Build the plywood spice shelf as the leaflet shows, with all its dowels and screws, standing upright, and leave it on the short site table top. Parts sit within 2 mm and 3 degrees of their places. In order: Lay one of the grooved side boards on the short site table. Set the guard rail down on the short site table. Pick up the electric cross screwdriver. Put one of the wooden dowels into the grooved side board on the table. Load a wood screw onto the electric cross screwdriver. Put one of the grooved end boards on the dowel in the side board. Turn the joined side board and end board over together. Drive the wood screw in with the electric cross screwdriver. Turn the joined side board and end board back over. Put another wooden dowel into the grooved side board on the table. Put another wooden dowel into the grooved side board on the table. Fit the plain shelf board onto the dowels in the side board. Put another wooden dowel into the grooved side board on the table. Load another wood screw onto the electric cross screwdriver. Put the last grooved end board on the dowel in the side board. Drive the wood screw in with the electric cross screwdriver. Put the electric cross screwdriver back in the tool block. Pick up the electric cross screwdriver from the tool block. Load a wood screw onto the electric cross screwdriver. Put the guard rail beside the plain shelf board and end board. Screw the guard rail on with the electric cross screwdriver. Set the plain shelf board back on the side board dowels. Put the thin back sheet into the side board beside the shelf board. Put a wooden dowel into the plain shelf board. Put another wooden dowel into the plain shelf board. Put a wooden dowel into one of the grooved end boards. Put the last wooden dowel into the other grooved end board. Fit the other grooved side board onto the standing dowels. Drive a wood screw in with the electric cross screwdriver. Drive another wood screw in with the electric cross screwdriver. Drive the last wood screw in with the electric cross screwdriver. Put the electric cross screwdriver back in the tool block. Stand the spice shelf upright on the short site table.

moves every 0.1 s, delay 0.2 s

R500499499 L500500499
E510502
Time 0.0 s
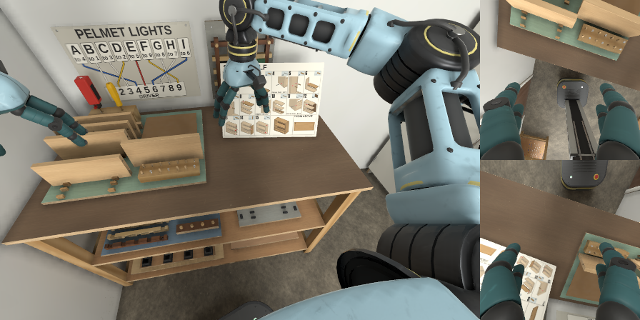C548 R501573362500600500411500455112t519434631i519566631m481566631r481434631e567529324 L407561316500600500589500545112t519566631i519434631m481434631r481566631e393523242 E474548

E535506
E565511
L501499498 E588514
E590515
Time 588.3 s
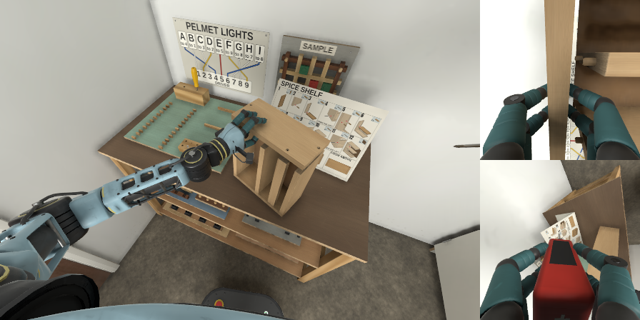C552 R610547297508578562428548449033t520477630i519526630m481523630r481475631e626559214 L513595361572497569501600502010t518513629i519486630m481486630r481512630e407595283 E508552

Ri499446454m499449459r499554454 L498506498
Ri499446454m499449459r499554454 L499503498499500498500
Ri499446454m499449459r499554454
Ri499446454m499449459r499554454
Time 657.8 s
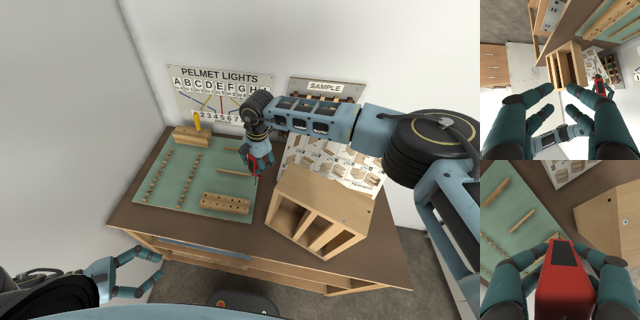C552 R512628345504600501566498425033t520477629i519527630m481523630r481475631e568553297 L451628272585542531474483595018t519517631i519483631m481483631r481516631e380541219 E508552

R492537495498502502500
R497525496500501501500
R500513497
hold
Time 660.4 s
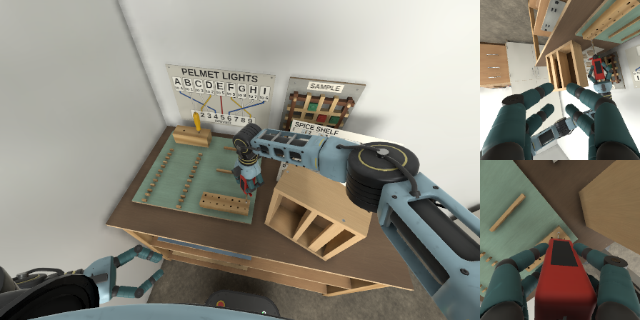C552 R507650343501600497563497422033t520477629i519527630m481523630r481475631e558568296 L451628272585541531474483595018t519517631i519483631m481483631r481516631e380541219 E508552

R501478498
R501476498
R501476499
R501479499
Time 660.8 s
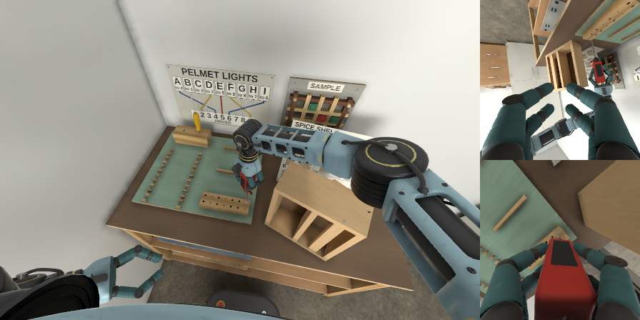C552 R507646343501600497563497422033t520477629i519527630m481523630r481475631e560565296 L451628272585541531474483595018t519517631i519483631m481483631r481516631e380541219 E508552

R501485499
hold
hold
hold
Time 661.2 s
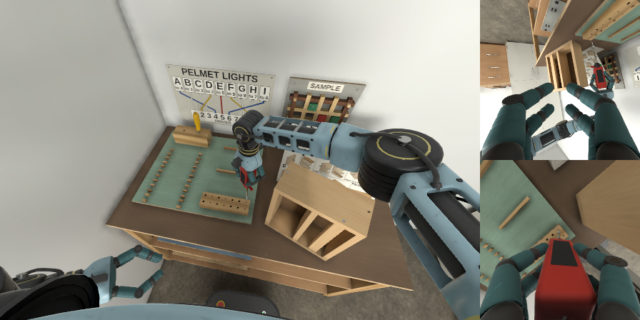C552 R507639343501600497563497422033t520477629i519527630m481523630r481475631e562561297 L451628272585541531474483595018t519517631i519483631m481483631r481516631e380541219 E508552

R508490498504501502500
R516479498508503503500e533480498
R529463497515506506500
R537452496520508507500
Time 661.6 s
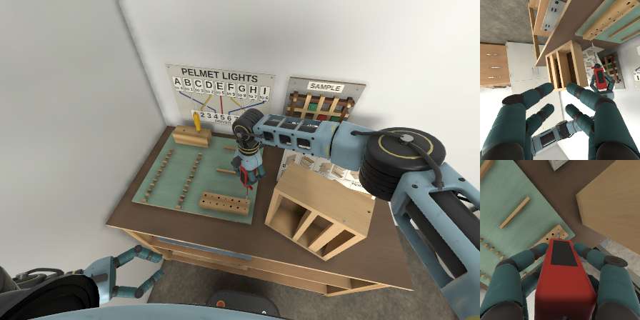C552 R507638343501600498563498422033t520477629i519527630m481523630r481475631e563561297 L451628272585541531474483595018t519517631i519483631m481483631r481516631e380541219 E508552

R542446495523509509500
R543444494523509509500
R542444494523509510500
R542444495523509509500
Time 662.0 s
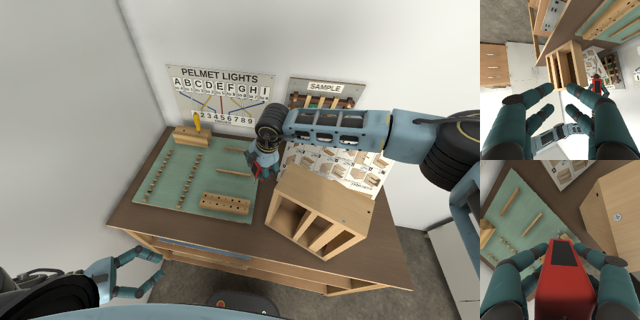C552 R518624343494598520556520419033t520477629i519527630m481523630r481475631e584549293 L451628271585541531474483595018t519517631i519483631m481483631r481516631e380541219 E508552

R542444496523509509500
R543444497522508508500
R543445498520507508500e542492451
R544445499518507508500e536494450
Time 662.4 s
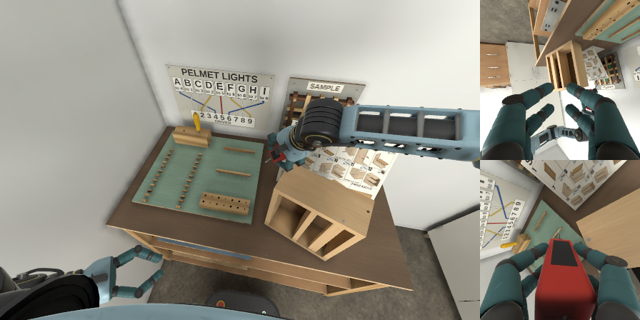C552 R532605342487587547543548424033t520477629i519527630m481523630r481475631e605542280 L451628272585541531474483595018t519517631i519483631m481483631r481516631e380542219 E508552

R545446500515506507500e531496450
R545446501512504506500
R546447502508502504500
R548448501502499503500
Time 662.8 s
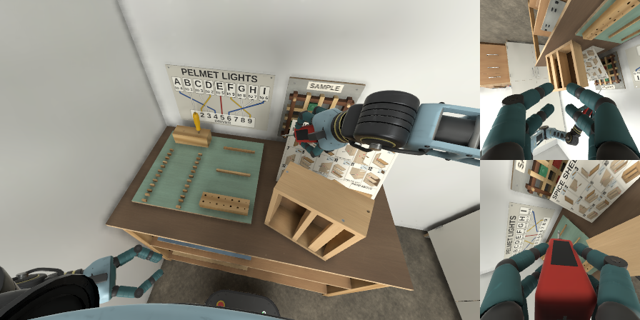C552 R544588343484574565533566433033t520477629i519527630m481523630r481475631e618539263 L450628272585541531474483595018t519517631i519483631m481483631r481516631e379541219 E508552

R551452496494496500500
R551457487486494497500
R546470475478492494500
R539484463472492492500
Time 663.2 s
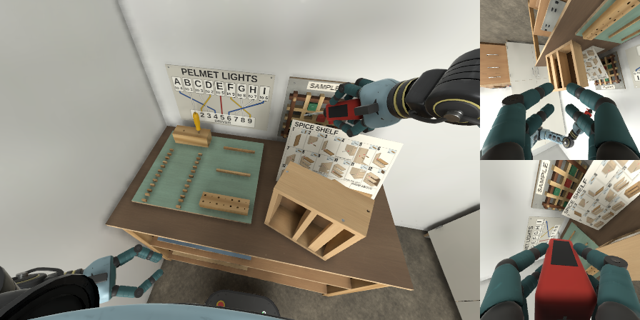C552 R562568343481569569529571436033t520477629i519527630m481523630r481475631e624539249 L451628272585541531474483595018t519517631i519483631m481483631r481516631e379541220 E508552

R532499453469493490500
R527509447468495488500e499492498
R525515443467496487500
R523519443467497487500
